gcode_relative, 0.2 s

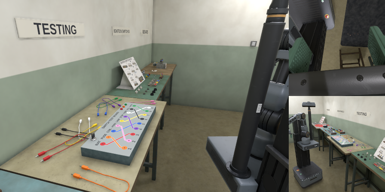R 228 -332 240, 0 0 -100, 0 -100 0, 94. Base. Camera -593 562 532, 94 -5 -34, -4 -100 2

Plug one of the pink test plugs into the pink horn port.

M100 (base) 40.1 2.4 7.4
